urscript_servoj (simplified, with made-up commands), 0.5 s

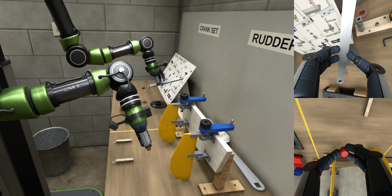R joints -18 -12 112 -42 -90 -78, 448 -185 155, 31 5 -95, -15 99 0, 9, tips 0 -13 144, 12 13 146, -12 13 146. L joints 13 8 94 23 -91 51, 607 321 181, 53 28 -80, -21 -87 -45, 14, tips 0 17 145, 12 -14 146, -12 -14 146. Torso joints 777. Base. Camera 374 -634 539, 14 89 -43, 99 -14 3
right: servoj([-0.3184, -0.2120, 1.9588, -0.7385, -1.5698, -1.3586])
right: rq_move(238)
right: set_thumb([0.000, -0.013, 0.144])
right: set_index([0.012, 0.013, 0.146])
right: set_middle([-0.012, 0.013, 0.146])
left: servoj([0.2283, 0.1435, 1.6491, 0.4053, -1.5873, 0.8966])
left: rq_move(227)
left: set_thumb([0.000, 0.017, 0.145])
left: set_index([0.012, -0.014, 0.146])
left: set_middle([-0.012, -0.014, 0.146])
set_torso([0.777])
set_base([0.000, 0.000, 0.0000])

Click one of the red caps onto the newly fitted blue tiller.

right: rq_move(255)
right: set_thumb([0.000, 0.004, 0.137])
right: set_index([0.012, -0.003, 0.139])
right: set_middle([-0.012, -0.004, 0.139])
left: servoj([0.1672, 0.1938, 1.6713, 0.2638, -1.7183, 0.5685])
left: rq_move(255)
left: set_thumb([0.000, -0.005, 0.135])
left: set_index([0.012, 0.006, 0.136])
left: set_middle([-0.012, 0.005, 0.137])
set_base([0.000, 0.000, -0.0002])
